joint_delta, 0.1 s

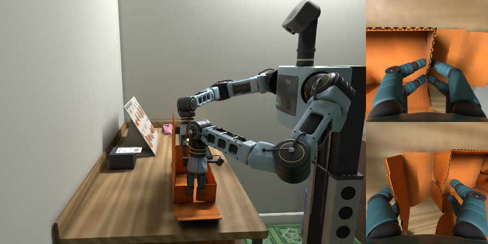R joints 75 35 -86 91 87 -73 -38, 495 -76 89, -1 27 -96, -4 96 27, 90, tips 19 -54 131, 19 53 131, -19 53 131, -19 -54 131. L joints 41 35 -50 98 50 -98 -44, 485 177 45, 7 0 -100, -2 100 0, 0, tips 18 6 130, 19 -8 125, -19 -7 125, -19 7 127. Torso joints 753. Base. Camera 555 1059 490, -3 -98 -22, -100 4 -1

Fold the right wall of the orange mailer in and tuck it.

R487500548506553530486499t500501500i500500500m500501500r500502500 L500500500499500502499500t500491496i500510495m500511494r500488494 B500500500
